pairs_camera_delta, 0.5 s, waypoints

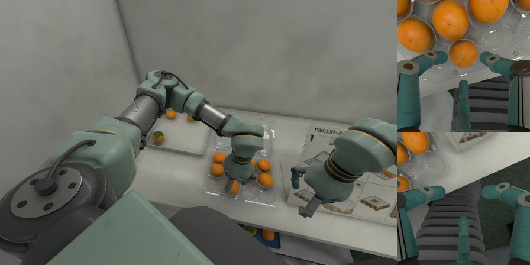R 302 186 465, 0 69 72, 37 67 -64, 59, tips 0 -38 139, 33 19 139, -32 19 139. L 125 177 598, 0 70 72, 100 5 -5, 55, tips 0 36 147, 31 -18 147, -31 -18 147. Base. Head 39 46. Camera 624, 0 -69 -72

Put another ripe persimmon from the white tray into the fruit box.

R: position x=+0 y=+1 z=+0 grip=-1 thumb thumb_x=+0 thumb_y=+0 thumb_z=+0 index index_x=+0 index_y=+0 index_z=+0 middle middle_x=+0 middle_y=-1 middle_z=+0 | L: position x=-50 y=-99 z=-2 rotation rx=-0.1 ry=-0.2 rz=+0.3 grip=+10 thumb thumb_x=+0 thumb_y=+5 thumb_z=+0 index index_x=+4 index_y=-3 index_z=+0 middle middle_x=-4 middle_y=-3 middle_z=+0 | base forward=+0 left=+0 turn_left=+0.0 | head pan=-0.1 tilt=+0.0
